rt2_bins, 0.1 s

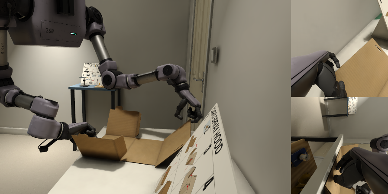R 291 -52 18, 69 40 -61, -42 90 12, 14, tips 15 32 124, 22 61 125, 5 61 125, -11 40 66, -27 38 60. L 598 177 110, -11 -25 -96, -99 5 11, 24, tips 15 -19 108, 23 -72 108, 5 -44 74, -11 -40 66, -27 -37 59. Base. Camera 825 -655 385, -45 87 -20, 89 46 3

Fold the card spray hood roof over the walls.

0 128 128 128 128 128 128 215 128 128 128 128 128 128 128 128 128 128 128 128 128 128 128 123 126 132 129 128 127 203 128 128 128 128 128 128 128 128 128 128 128 128 128 128 128 128 128 128
